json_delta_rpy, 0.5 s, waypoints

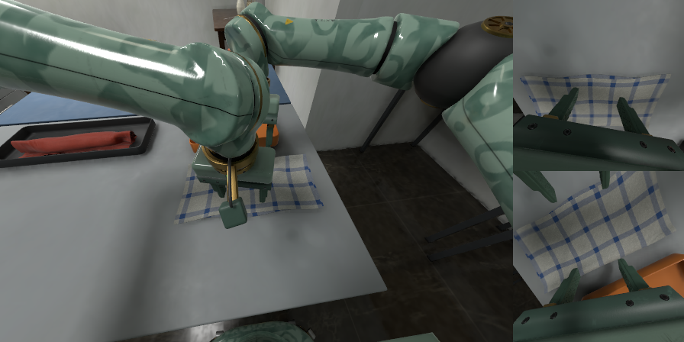R 556 -32 61, -19 5 -98, 25 97 0, 70. L 427 -1 61, 12 -4 -99, 25 97 -1, 70. Base. Camera 247 -9 350, 62 -7 -78, -11 -99 0

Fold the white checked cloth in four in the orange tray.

{"right": {"position": {"x": -15.9, "y": 16.9, "z": -12.0}, "rotation": {"roll": 0.3, "pitch": 0.9, "yaw": 12.8}}, "left": {"position": {"x": 2.1, "y": -14.8, "z": -11.5}, "rotation": {"roll": 0.0, "pitch": -0.9, "yaw": 12.8}}, "base": {"forward": 0.1, "left": 0.1, "turn_left": 0.0}}
